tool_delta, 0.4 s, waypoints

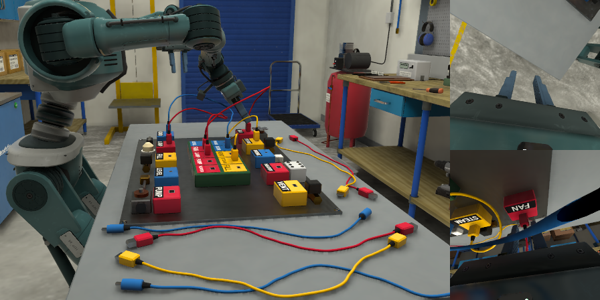R 67 254 1258, 52 85 7, -14 0 99, 25. L -174 134 1591, 10 97 -21, -89 -1 -45, 36. Base. Camera 336, 0 27 96, 100 0 0

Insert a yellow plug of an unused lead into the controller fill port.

R456500432502526505500 L500500500500500500500 B500500500
